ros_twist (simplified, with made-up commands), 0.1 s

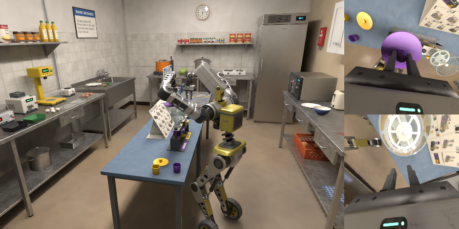R 440 -130 352, 0 0 -100, 96 27 0, 30. L 372 172 398, 0 1 -100, 49 -87 0, 27. Base. Camera -827 1453 875, 65 -69 -32, -73 -68 -2

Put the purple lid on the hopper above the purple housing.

right_twist: {linear: {x: 0.000, y: 0.000, z: 0.000}, angular: {x: 0.00, y: 0.00, z: 0.00}}
right_gripper: {position: 0.030}
left_twist: {linear: {x: -0.082, y: -0.086, z: -0.065}, angular: {x: 0.00, y: 0.00, z: 0.00}}
left_gripper: {position: 0.000}
cmd_vel: {linear: {x: 0.000, y: 0.000}, angular: {z: 0.00}}
